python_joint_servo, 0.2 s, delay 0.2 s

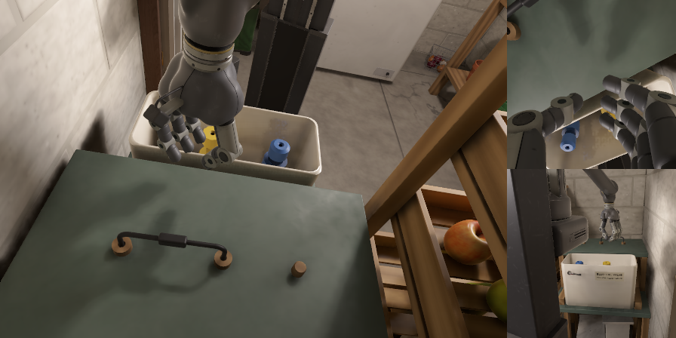R joints -29 53 -40 94 25 57 64, 646 0 986, -1 -3 -100, -28 -96 3, 24, tips 0 -24 175, 30 23 177, 0 23 178, -30 24 177. Torso joints 906. Camera 980 145 1392, -64 -9 -76, -34 92 17
arm.servo_j([-0.502, 0.928, -0.689, 1.642, 0.441, 0.990, 1.117])
arm.gripper.move(0.024)
arm.move_thumb(0.000, -0.024, 0.175)
arm.move_index(0.030, 0.023, 0.177)
arm.move_middle(0.000, 0.023, 0.178)
arm.move_ring(-0.030, 0.024, 0.177)
torso.move(0.906)

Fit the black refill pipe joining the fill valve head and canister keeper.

arm.servo_j([-0.339, 0.951, -0.484, 1.373, 0.175, 1.066, 0.486])
arm.gripper.move(0.028)
arm.move_thumb(0.000, -0.027, 0.176)
arm.move_index(0.030, 0.025, 0.178)
arm.move_middle(0.000, 0.025, 0.178)
